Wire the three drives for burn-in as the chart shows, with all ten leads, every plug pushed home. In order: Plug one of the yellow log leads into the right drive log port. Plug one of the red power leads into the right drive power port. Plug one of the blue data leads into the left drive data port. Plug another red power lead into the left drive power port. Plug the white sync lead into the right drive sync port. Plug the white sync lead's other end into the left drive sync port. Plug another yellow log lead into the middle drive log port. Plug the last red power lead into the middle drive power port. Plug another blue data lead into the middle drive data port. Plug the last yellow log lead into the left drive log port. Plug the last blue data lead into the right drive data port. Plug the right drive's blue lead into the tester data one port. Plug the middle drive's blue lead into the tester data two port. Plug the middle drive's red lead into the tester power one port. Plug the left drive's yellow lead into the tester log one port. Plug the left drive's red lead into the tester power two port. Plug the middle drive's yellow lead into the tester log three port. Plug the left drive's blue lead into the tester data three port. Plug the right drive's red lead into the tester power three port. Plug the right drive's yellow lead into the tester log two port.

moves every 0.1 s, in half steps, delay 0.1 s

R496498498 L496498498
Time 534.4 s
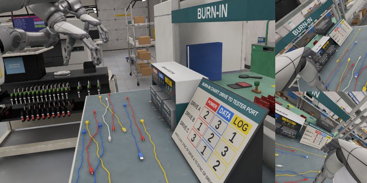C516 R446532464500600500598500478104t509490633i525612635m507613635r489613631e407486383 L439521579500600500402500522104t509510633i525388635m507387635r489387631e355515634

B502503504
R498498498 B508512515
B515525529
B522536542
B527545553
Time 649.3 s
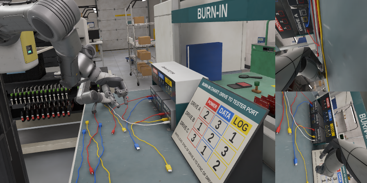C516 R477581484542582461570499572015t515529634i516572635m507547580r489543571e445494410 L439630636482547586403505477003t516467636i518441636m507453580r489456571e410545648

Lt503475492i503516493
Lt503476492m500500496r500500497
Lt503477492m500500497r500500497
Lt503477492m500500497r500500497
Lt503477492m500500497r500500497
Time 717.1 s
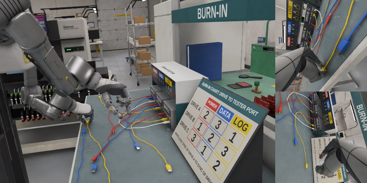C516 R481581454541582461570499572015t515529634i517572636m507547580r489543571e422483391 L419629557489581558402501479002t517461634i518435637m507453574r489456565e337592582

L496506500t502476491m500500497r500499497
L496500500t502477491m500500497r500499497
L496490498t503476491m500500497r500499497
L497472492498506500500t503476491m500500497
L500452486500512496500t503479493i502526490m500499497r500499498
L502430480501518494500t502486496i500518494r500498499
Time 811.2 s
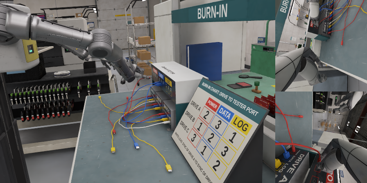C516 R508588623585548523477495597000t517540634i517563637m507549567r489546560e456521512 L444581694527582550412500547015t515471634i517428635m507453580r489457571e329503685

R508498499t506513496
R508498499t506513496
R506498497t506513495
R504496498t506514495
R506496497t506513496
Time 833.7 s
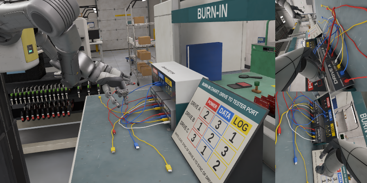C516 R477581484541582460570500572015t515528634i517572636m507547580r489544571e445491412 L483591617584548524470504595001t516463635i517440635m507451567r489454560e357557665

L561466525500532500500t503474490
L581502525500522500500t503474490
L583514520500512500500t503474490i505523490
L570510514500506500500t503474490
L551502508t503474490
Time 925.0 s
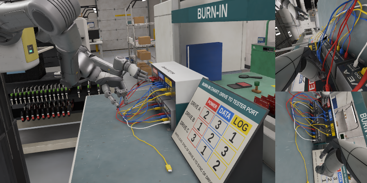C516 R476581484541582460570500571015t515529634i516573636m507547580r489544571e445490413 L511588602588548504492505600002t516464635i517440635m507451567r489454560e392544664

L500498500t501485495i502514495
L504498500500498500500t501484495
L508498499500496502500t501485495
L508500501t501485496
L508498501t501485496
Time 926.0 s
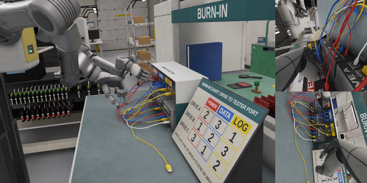C516 R476581484541582460570500571015t515529634i516573636m507547580r489544571e445490413 L515588603587548506490505599002t516464635i517440636m507451567r489454560e395543663

Lt500485496
Lt501482494i503517493
Lt501479493i504520492
Lt501477491i504522490
L502498500t502474490i503525488
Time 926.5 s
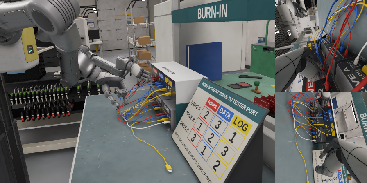C516 R476581484541582460570500571015t515529634i516573636m507547580r489544571e445490413 L516588603587548506490505599001t516463635i523441636m507451567r489454560e395543662

Lt502472489i498526487
Lt502471488i502528486
Lt503471488
L504496500t504462482i506535479
L506496501t505460481i507537478
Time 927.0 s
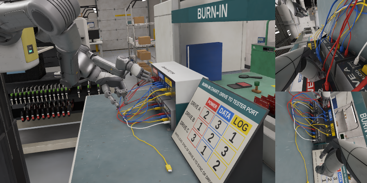C516 R476581484541582460570500571015t515529634i516573636m507547580r489544571e445490413 L516588603587548506490505599001t516463635i518441635m507451567r489454560e395543662

L508496503t505460480i507537477
L510496503t505460480
L512496503t505460481
L515496504t505460481
L517496504t505460481
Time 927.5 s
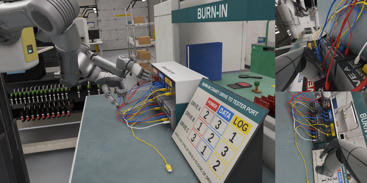C516 R476581484541582460570500571015t515529634i516573636m507547580r489544571e445490413 L516588603587549506490505599000t516463635i518441635m507451567r489454560e396543662

L519498506t505460480
Lt505460480
Lt505459480i507536479
L511498505500498500500t505459480
Lt505459480
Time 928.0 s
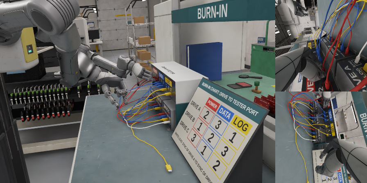C516 R476581484541582460570500571015t515529634i516573636m507547580r489544571e445490413 L518587603587549506490505599000t516463635i518441635m507451567r489454560e397543661

Lt505459480
Lt505459479
Lt505459479
L508498503t505459479
L504498502t505459480
L500498502t505460480
L496498502t505459480
Lt505459480
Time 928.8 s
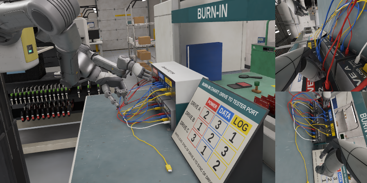C516 R476581484541582460570500571015t515529634i516573636m507547580r489544571e445490413 L517587603587549506490506599000t516462635i518441635m507451567r489454560e397543662

Lt505459480
Lt502478492i503520491
Lt500501500i500501500
Li499500500
Lt500501500i495499499
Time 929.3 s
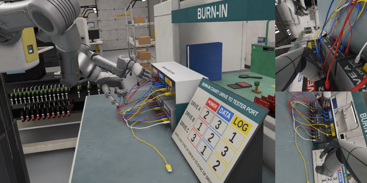C516 R476581484541582460570500571015t515529634i516573636m507547580r489544571e445490413 L517587604587549506490506599001t516463635i524440636m507451567r489454560e397543662

L500498500t500501500i499500499
Li499500499
Lt499504499i498496499m500500501
Lt499505499i498493499m500501505r500502505
Lt500503500i498493500m500503506
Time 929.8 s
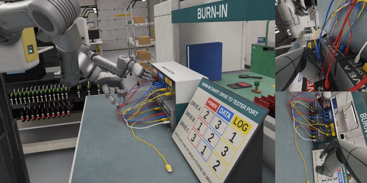C516 R476581484541582460570500571015t515529634i516573636m507547580r489544571e445490413 L518587604587549506490506599006t516466635i518436635m507451568r489454560e397543662

Li499497501m500501505r500501506
L492490499t500498500m500502505r500501506
L481476496i500501500m500502504r500501506
L469462494m500501504
L457450493
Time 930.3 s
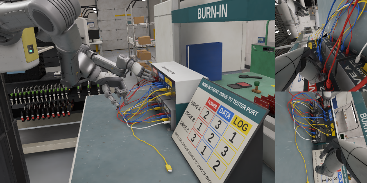C516 R477581484541582460570500571015t515529634i516573636m507547580r489544571e445490413 L515585603587549507490505599008t516467634i517432636m507455576r489457570e395539665

L451450494m499499502
L455456493
L469472496m499499502
L486486498
L496496498
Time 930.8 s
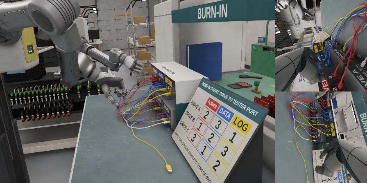C516 R476581484541582460570500571015t515529634i516573636m507547580r489544571e445490413 L506575602587549507489505599008t516467634i517432635m507454579r489457571e392530672

Lm500499501
hold
R514500498 L488496503498498500500t499504500i499496500
R543502493500504500500 L469496510498494502500
R567504490500508500500 L448498518498488504500i500497500
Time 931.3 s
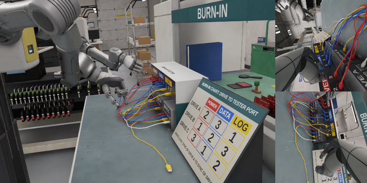C516 R478582484541582460570500571015t515529634i516573636m507547580r489544571e445490413 L505574602587549507489506599009t516468634i517431635m507453580r489457571e391530672

R573504491500508500500e514486518 L428498523497482506500
R554508476500512498500 L415498530495478509500
R518516448500520498500 L408498539493474511500e441464531
R503524423500526498500 L411500545493472513500
R518526415500530498500 L419502550494468515500
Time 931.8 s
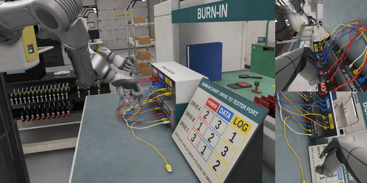C516 R492584478536582455577501563015t515529634i516573636m507547580r489544571e445489413 L486575610581555519472508596014t515471634i517428635m507453580r489457571e377523680

R543530416500532498500e495508495 L438504554494468515500
R563534420498532500500 L461508559492466515500
R572538427498530500500 L475510565492466515500
R569548434500528498500 L482510567494466515500
R559560439500524498500e521542526 L477506565494468515500
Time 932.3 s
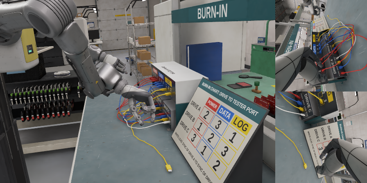C516 R503593456522582446592501539015t515529634i516573636m507547580r489544571e444492411 L471577626565567536444509583014t515471634i517428635m507453580r489457571e366514685

R548574446500520498500 L473506562494468515500
R539576457500516498500 L471506562493466513500
R529570468500512498500 L469508560493468513500
R522556477500508498500 L468506556495470513500
R514544484500506498500e511536523 L469506548495474513500
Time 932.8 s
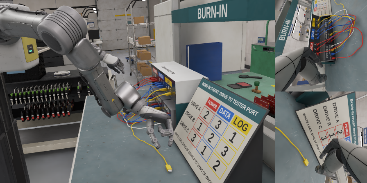C516 R516611443513581443598500522015t515529634i516573636m507547580r489544571e447505417 L464580643543577547422505562014t515471634i517428635m507453580r489457571e361507686

R507528491 L458504535497478510500
R504510498 L440502523497484506500e476470503
L443500511498490504500
R496498498 L466498504
hold
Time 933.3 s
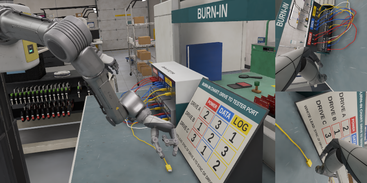C516 R518618441512581443598500519015t515529634i516573636m507547580r489544571e449510420 L452581652528582550412501548014t515471634i517428635m507453580r489457571e355499687

hold
hold
R498498500500502500500
hold
L496498498
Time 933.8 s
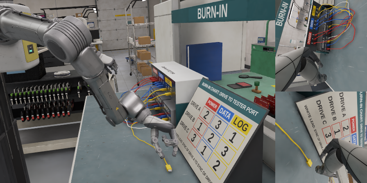C516 R518618441511581443598500519015t515529634i516573636m507547580r489544571e449510420 L451581652528582551412500547014t515471634i517428635m507453580r489457571e354499687

hold
hold
hold
R500516498 L498498498
R500532496500502500500
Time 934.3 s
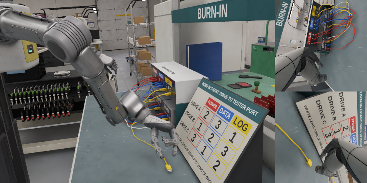C516 R518618441511581442598500519015t515529634i516573636m507547580r489544571e449510420 L451581652528582551412500547014t515471634i517428635m507453580r489457571e354499687

R498540496
R498540498500502500500
R498536498
R498528500
R498514498
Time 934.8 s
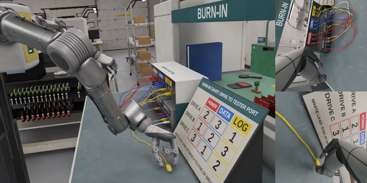C516 R518628440510581442599500517015t515529634i516573636m507547580r489544571e449518423 L451581652528582551412500547014t515471634i517428635m507453580r489457571e354499687

hold
R498502498500500500500
Rt500503500i500498500
Rt501506500i500495500
hold
Rt501505500i501494500
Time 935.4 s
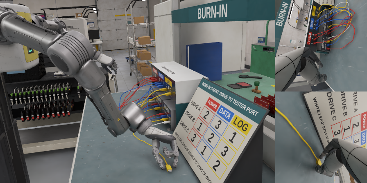C516 R518629440510581442599500517013t515530634i516572636m507547580r489544571e448520424 L451581652528582551412500547014t515471634i517428635m507453580r489457571e354499687

Rt501506500i501493500
Rt501506500i501493500
Rt501506499i501492499
Rt501506500i501490499
Rt500503499i501494498
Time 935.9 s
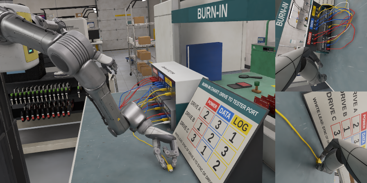C516 R518629440510581442599500517005t516536635i516568637m507547580r489544571e448520424 L451581652528582551412500547014t515471634i517428635m507453580r489457571e354499687

Rt501511497i502486496m500500499r500500499
Rt502520492i504478491m500500496r500500497
Rt503526490i505473489
Rt503525490r500500497
Rt503525490i505473489m500500497r500500497
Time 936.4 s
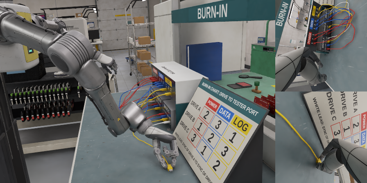C516 R519629440510581442599500517002t516538634i517565636m507547577r489544569e448520424 L451581652528582551412500547014t515471634i517428635m507453580r489457571e354499687

Rt503525490m500500497r500500497
Rt502524490m500500497r500500497
Rt502524491m500500497r500501497
R496502498t502524491m500500497r500501497
R496496498t502524491m500500497r500501497
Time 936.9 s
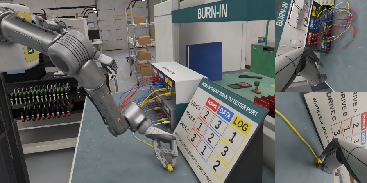C516 R519629440510581442599500517002t517538634i517565636m507547573r489544564e448520424 L451581652528582551412500547014t515471634i517428635m507453580r489457571e354499687

R496486498t502524490m500500497e506486501
R489468505500496500500t502521492i504477491m500500497r500501498e503472492
R479450512500490500500t501514495i503484494m500501497e500458482
R470430520500484500500t501513496i502485495r500501499
R463414528500480500500t501516495i503483494r500501499
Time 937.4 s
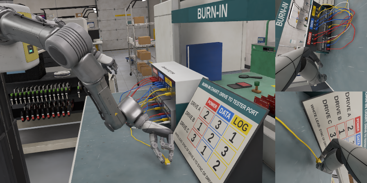C516 R516622442513581442598500522003t516537634i517565636m507548568r489546561e448514421 L451581652528582551412500547014t515471634i517428635m507453580r489457571e354498687

R461410543500474500500t502519493i503481493
R463418559500468502500t502522492i504479492e491442479
R470436574500464502500t502524491i504477491e502456496
R480454583500462500500t503526490i505474489e507472505
R484464588500460500500t503526490e512480513
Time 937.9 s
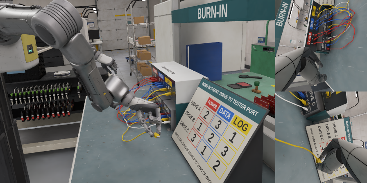C516 R508602457528581448588500547003t516537634i517565636m507549568r489546560e445499413 L451581652528582551412500547014t515471634i517428635m507453580r489457571e354499687

R484470588502460500500t503526490e514482516
R484470588502460502500t503525490
R484470590502460502500t503525490
R484470590500460500500t503525490
R484470588500460500500t503525490e519484526
